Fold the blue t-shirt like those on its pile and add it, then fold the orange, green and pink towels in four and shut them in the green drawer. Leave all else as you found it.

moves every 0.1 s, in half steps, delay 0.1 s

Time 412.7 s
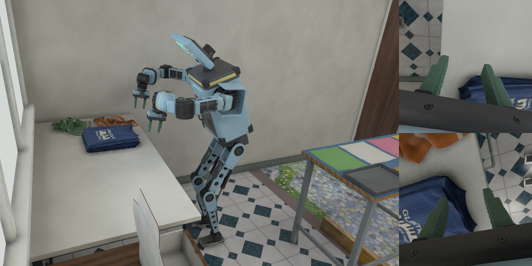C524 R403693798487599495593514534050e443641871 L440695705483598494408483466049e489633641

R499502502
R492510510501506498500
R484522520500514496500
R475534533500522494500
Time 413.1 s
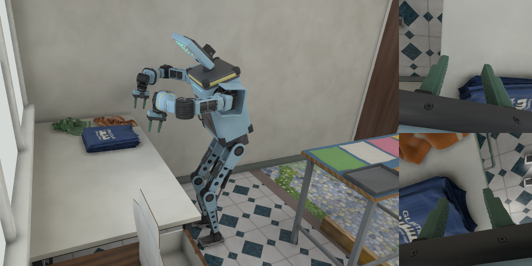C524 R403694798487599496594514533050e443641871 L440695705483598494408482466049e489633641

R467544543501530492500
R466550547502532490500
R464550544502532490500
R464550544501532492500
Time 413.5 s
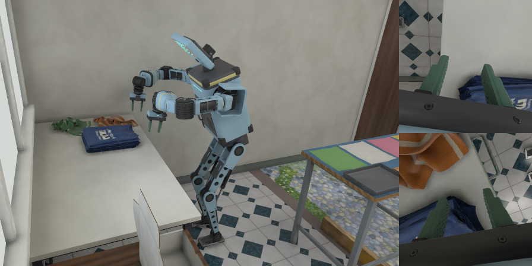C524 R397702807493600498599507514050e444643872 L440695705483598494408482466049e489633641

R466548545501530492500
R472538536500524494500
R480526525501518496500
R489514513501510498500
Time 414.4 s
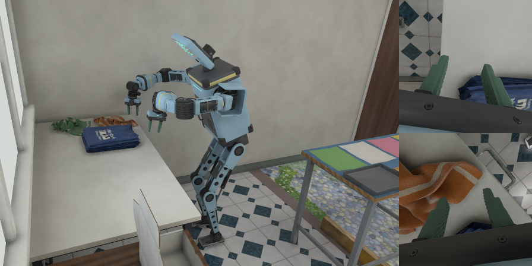C524 R388714817500600500599500488050e443647871 L440695705483598494408482466049e489633641

R506514500
R511524500502500501500
R511530500501500503500
R511534500
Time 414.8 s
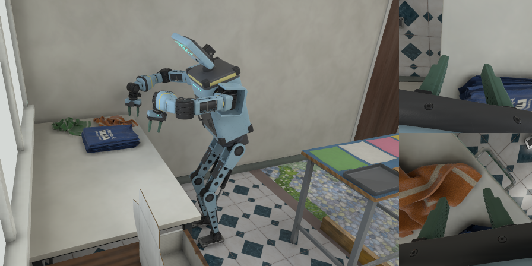C524 R389717817500600500599500488050e444648871 L440695705483598494408483466049e489633641

R510534502501500503500
R510532502500500504500e505502504
R511534500
R508534501500498504500
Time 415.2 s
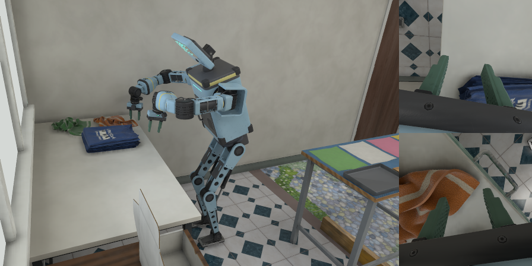C524 R392724817497600501599503488050e445650872 L440695705483598494408483466049e489633641

R506536502
R502534501501500503500
R500534500
R500528500
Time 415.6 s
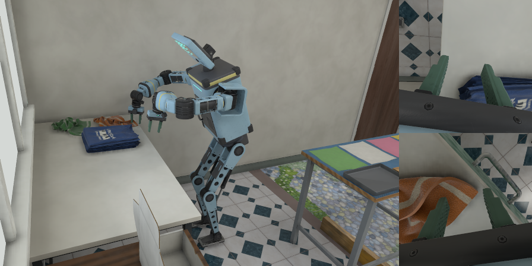C524 R393732818495600501599505488050e445652871 L440695705483598494408483466049e489633642

R500520500
R500510500
hold
hold
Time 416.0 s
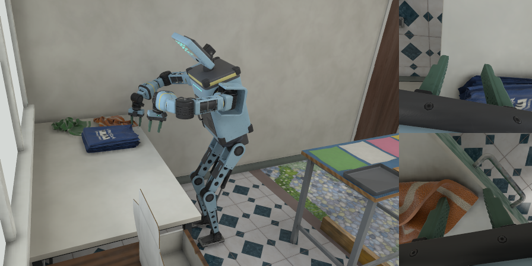C524 R393735818495600501599505488050e445653871 L441695705483598494408482466049e489633642

R500506500500500500496
R497506501500500500491
R496506500
R495506502500500500492
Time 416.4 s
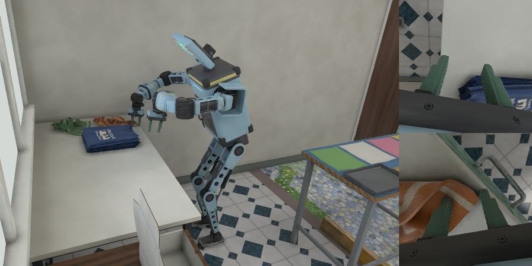C524 R393735817495600501599506488041e445654870 L441695705483598494408482466049e489633642

R493506502499500502500
R495506502499500502496
R493506502
R493506502502500501494
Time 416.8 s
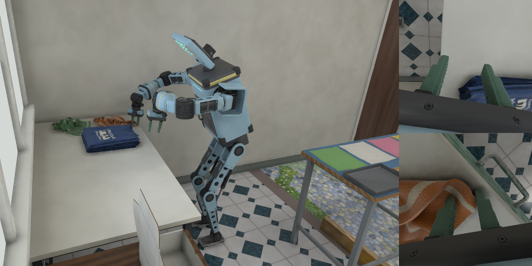C524 R391735818493600501599507489029e445654870 L441695705483598494408482466049e489633642

R493506502501500503500
R495506502501500503495
R495506502501500503500
R495506502501500503494
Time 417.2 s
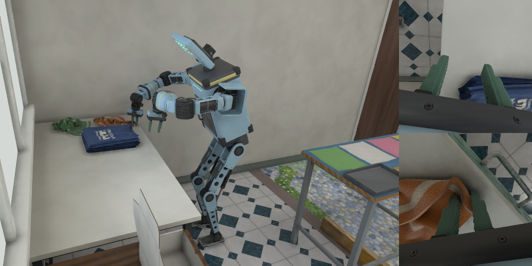C524 R390735818491600502599509489018e445654870 L441695705483598494408482466049e489633642

R493506502500500504500
R495506502500500506497
R494506504502500507500
R495506502502500507497
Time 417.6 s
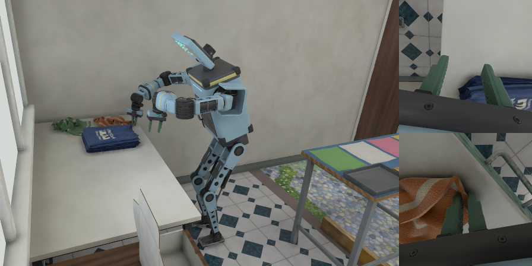C524 R389735818486599502598514489009e445654870 L441695705483598494408482466049e489633642

hold
R499506502
R499506502500500500500
hold
R499506502500500500490
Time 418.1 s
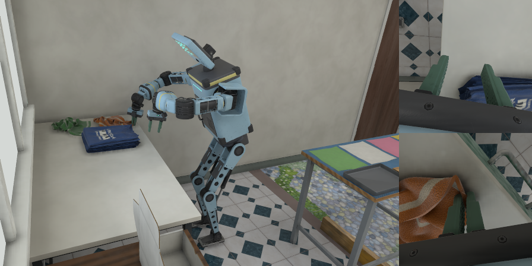C524 R388735818483599502598517489005e445654871 L441695705483598494408482466049e489633642

hold
hold
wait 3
R497488503501500503500
R492466504500500504500
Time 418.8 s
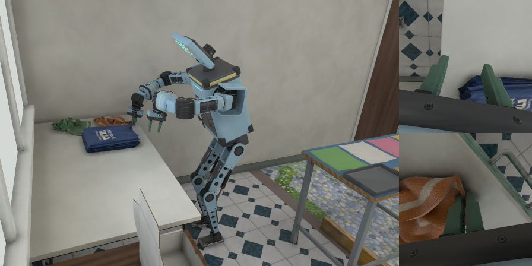C524 R388735818483599502598517489004e445654871 L441695705483598494408482466049e489633642

R487438501500498506500
R483420500502498507500
R481412499502498507500e501466509
R479412499500496506500
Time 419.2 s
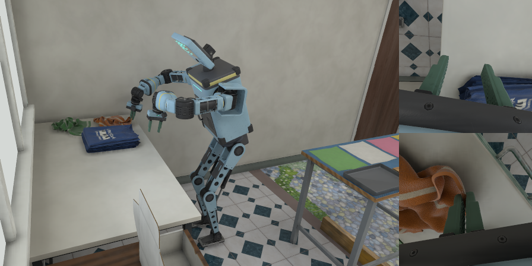C524 R385721818478598503597522490004e447650873 L440695705483598494408482466049e489633642

R479412499500496506500
R480412497501498509500
R478412496501498513500
R476412495501496515500
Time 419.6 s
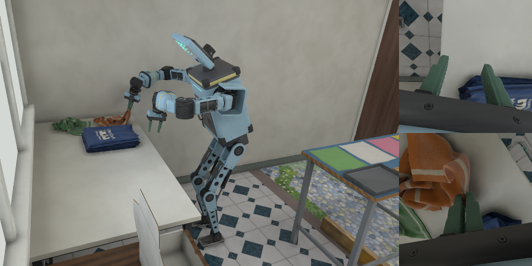C524 R380702818472596502596528493004e447644875 L440695705483598494408482466049e489633642

R475412497501496515500
R476412495501496513500
R476412495500496513500e496474499
R477412494500496513500e492472493
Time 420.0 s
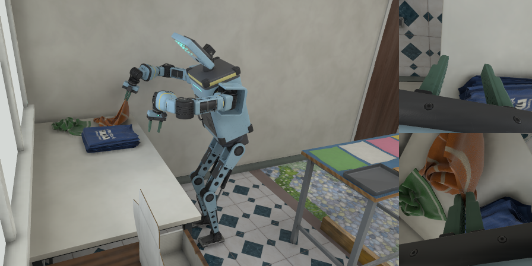C524 R375683817462593502593538496004e446640875 L440695705483598494408482466049e489633642

R479412494500496513500
R477410494502496511500
R477414494502498511500
R477412492500498513500
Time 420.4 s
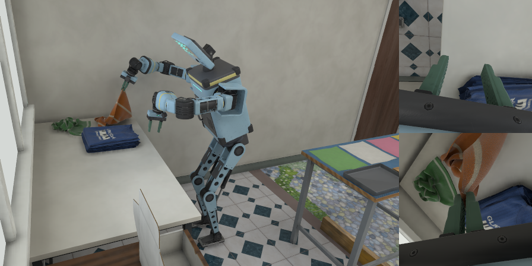C524 R370664816455589501589545499004e444634873 L440695705483598494408482466049e489633641

R480412491500496513500
R482410491501496513500
R484410492501496513500e488466481
R484410490500496513500e493466485
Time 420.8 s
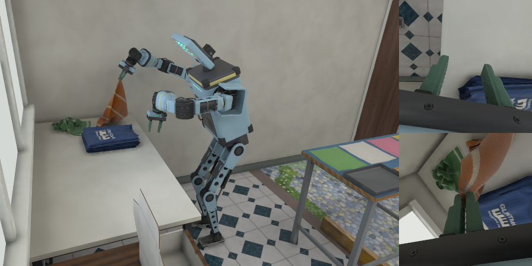C524 R366645814447585500585553501004e441629869 L440695705483598494408482466049e489633641

R487410489500496517500e493470485
R487408489499496521500e495470485
R485410488499496521500
R484406490498496523500
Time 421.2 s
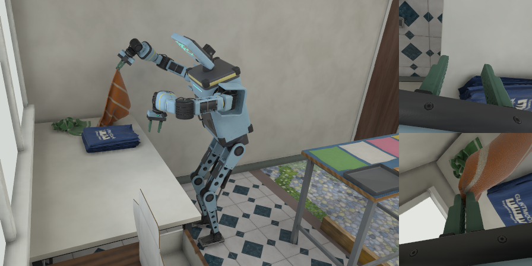C524 R363625812437577498577563503004e440623865 L440695705483598494408482466049e489633641

R487412489499496521500
R489406490498496523500
R490406488498496523500
R490408488498496523500
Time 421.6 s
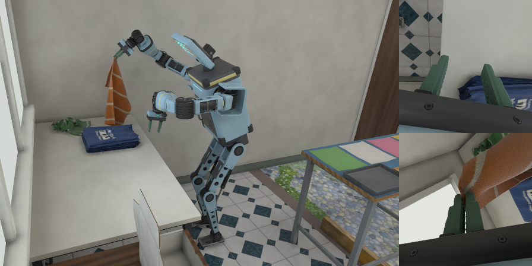C524 R360605809426567495566575504004e439616861 L440695705483598494408483466049e489633642

R490406488500496523500e501466481
R492406488500496523500e502464482
R494406487498496523500
R495408485497496525500
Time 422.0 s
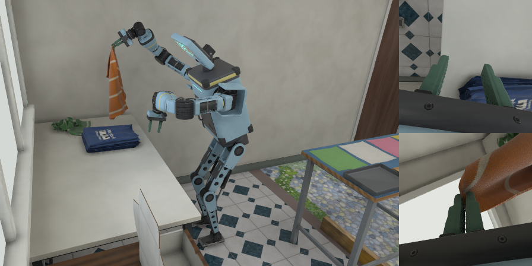C524 R358585806416554492554584506004e438609857 L440695705483598494408483466049e489633641

R495428490499498521500
R496446492499498515500
R500470496
hold
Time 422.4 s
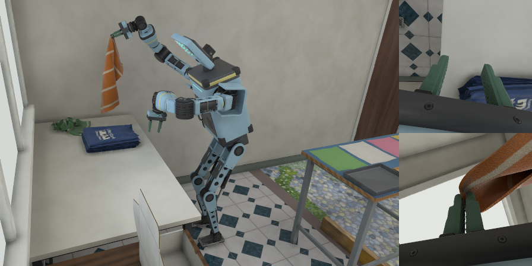C524 R357571804410543489543590506004e438604853 L440695705483598494408482466049e489633641

R499500502499500502500
hold
hold
hold
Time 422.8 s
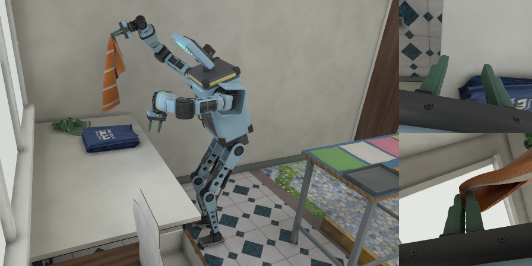C524 R357570804410542489542591505004e438604852 L440695705483598494408483466049e489633641

hold
hold
hold
hold
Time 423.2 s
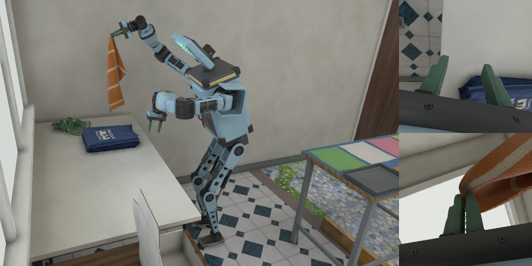C524 R357570804410542489542591505004e438604852 L440695705483598494408483466049e489633641

hold
hold
hold
hold
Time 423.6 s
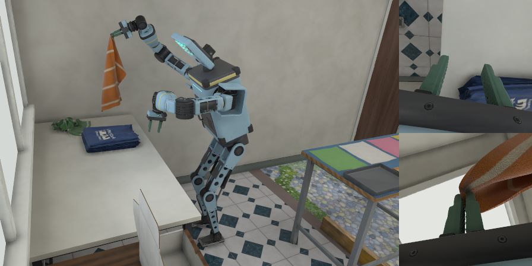C524 R357570804410543489542591505004e438604852 L440695705483598494408483466049e489633641

hold
hold
hold
hold
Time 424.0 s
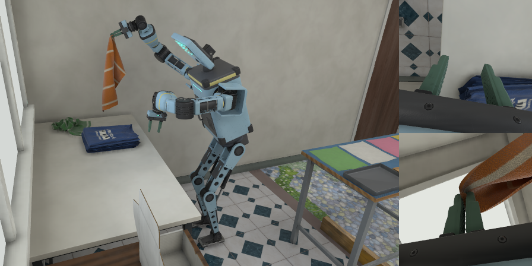C524 R357570804410543489542591505004e438604852 L440695705483598494408483466049e489633641

hold
hold
hold
hold
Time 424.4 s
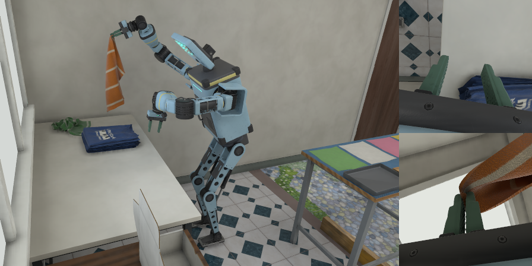C524 R357570804410543489542591505004e438604852 L440695705483598494408483466049e489633641

hold
hold
hold
hold
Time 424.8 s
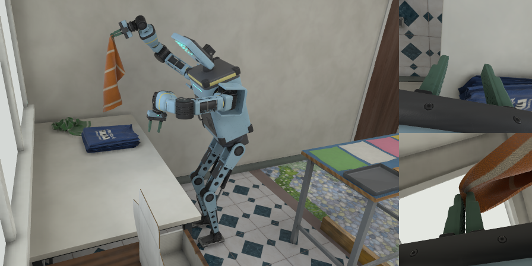C524 R357570804410543489542591505004e438604852 L440695705483598494408483466049e489633641

hold
hold
hold
hold
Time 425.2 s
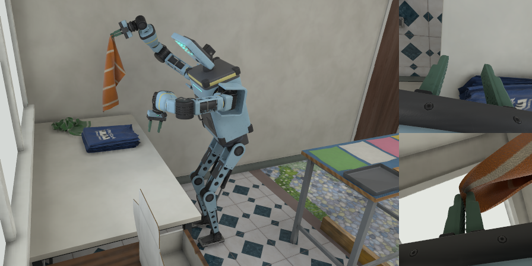C524 R357570804410542489542591505004e438604852 L440695705483598494408483466049e489633641

hold
hold
hold
hold
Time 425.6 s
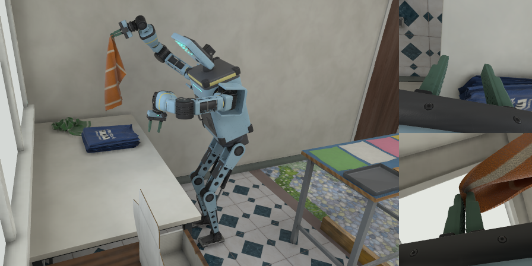C524 R357570804410543489542591505004e438604852 L440695705483598494408483466049e489633641

hold
hold
hold
hold
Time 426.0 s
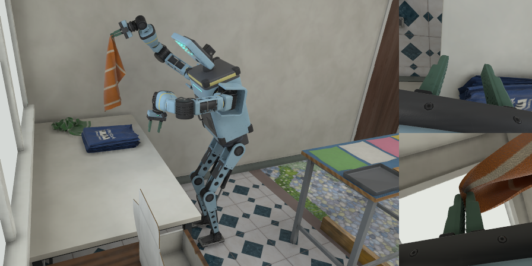C524 R357570804410542489542591505004e438604852 L440695705483598494408483466049e489633641

hold
hold
hold
hold
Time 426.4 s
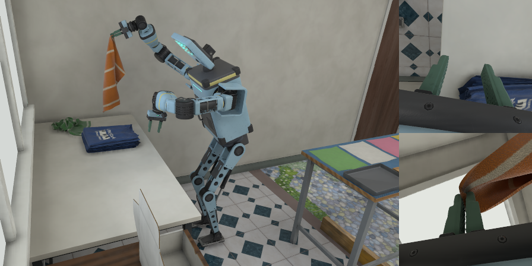C524 R357570804410542489542591505004e438604852 L440695705483598494408483466049e489633641

hold
B500502500
B500506501
B500511502
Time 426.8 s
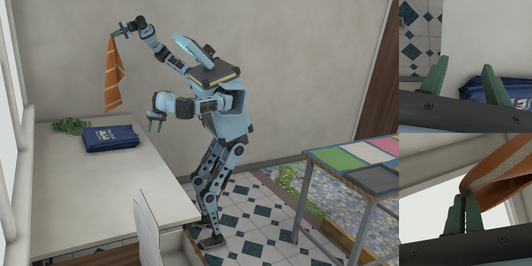C524 R357570804410543489542591505004e438604852 L441695705483598494408483466049e489633641

B500516504
B501520504
R501500496 B501524505
B500527506
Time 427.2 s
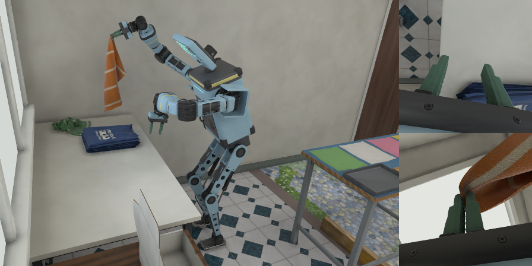C524 R359570795410542488542591506004e439604845 L444695696483598494408482465049e492633635

B500530507
B500533507
B501535507
B501537507
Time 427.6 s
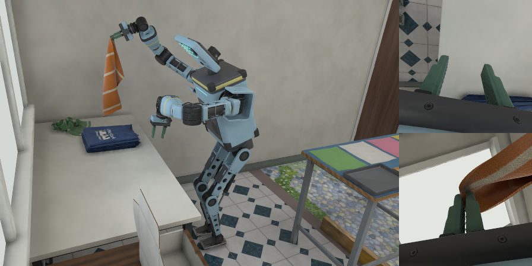C524 R363570779411542486542591507004e442604832 L449695682484598494409482463049e499633622

B500538507
B500538508
B500537508
B501536508
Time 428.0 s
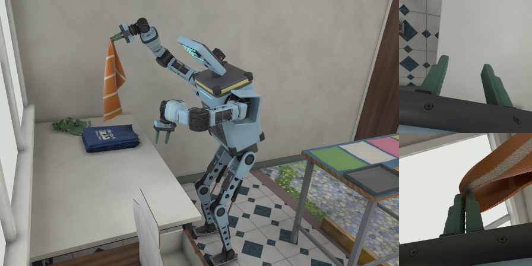C524 R368570759411542484542591508004e446604814 L457695664484598494410482461049e508633606

B501535507
B500533507
B500531506
B500528506
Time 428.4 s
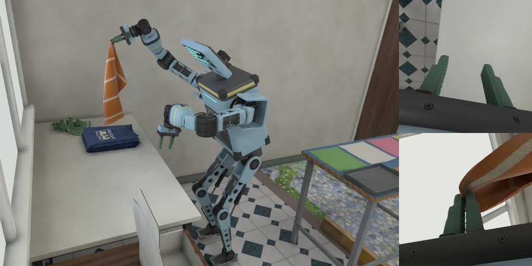C524 R373571741411543482542590509004e450604798 L464695649484598493410483459049e516633591

B500524505
B500519504
B501515503
R498500504 B501511502
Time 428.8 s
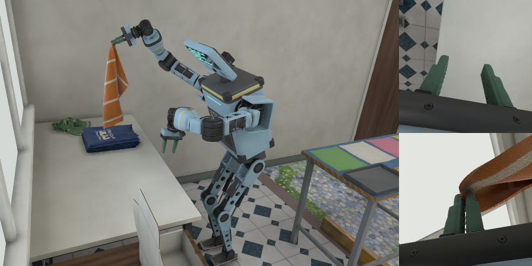C524 R377570730411542481541591509004e453604786 L469695638484598493411483458049e522633581

B500506501
hold
hold
hold
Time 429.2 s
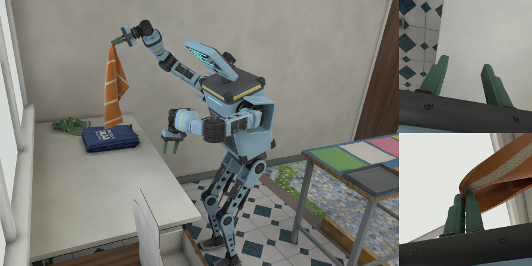C524 R378570727411542481541591509004e454604783 L470695636484598493411483458049e524633578

hold
hold
hold
hold
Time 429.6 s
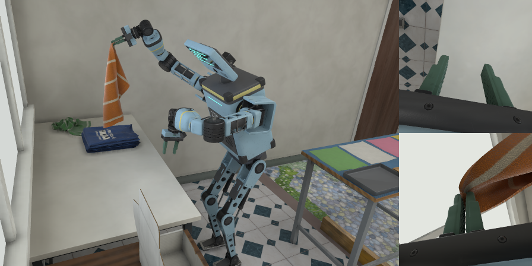C524 R378570728411542481541591509004e454604783 L470695636484598493411483458049e524633578

hold
hold
hold
hold
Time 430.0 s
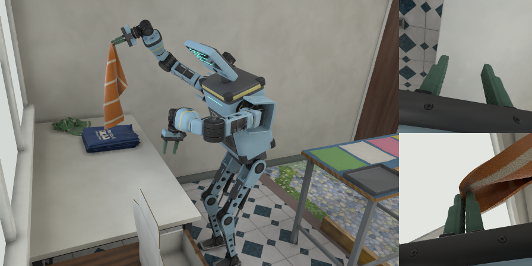C524 R378570728411542481541591509004e454604783 L470695636484598493411483458049e524633578

R508502488 L503500493500498500500
R515504474500498500500 L507500486501496498503
R524508458500494500500 L510500478502494496500
R529510448500494500500 L513500473502492496500
